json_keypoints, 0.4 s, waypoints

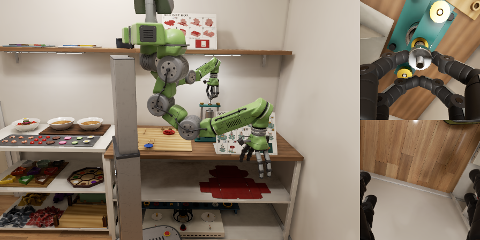R 378 -423 1014, 0 0 -100, 0 100 0, 126, tips 18 -74 147, 18 74 147, -18 74 147, -18 -74 147. L 600 474 1114, -1 0 -100, -16 99 1, 23, tips 18 19 146, 18 -20 146, -18 -6 141, -18 4 141. Base. Camera -233 -1229 1522, 31 90 -30, 95 -32 1
{"right": {"points": [378.7, -422.7, 1134.3, 378.5, -495.6, 1014.3, 378.5, -349.5, 1014.3], "thumb": [18.4, -73.8, 146.7], "index": [18.4, 73.7, 146.7], "middle": [-18.4, 73.7, 146.7], "ring": [-18.4, -73.7, 146.7]}, "left": {"points": [602.2, 473.3, 1234.2, 597.1, 495.0, 1114.3, 603.8, 452.6, 1114.0], "thumb": [18.0, 19.2, 146.1], "index": [18.4, -19.8, 146.2], "middle": [-18.4, -6.2, 141.2], "ring": [-18.4, 4.1, 140.9]}, "base": [0.0, 0.0, 0.000]}

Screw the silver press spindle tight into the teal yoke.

{"left": {"points": [596.8, 458.0, 1235.0, 605.8, 468.2, 1114.9, 585.2, 448.6, 1115.0], "thumb": [18.0, -5.5, 134.9], "index": [18.4, 16.4, 128.1], "middle": [-18.4, 12.7, 130.8], "ring": [-18.4, -14.3, 130.4]}, "base": [0.1, -0.1, 0.000]}
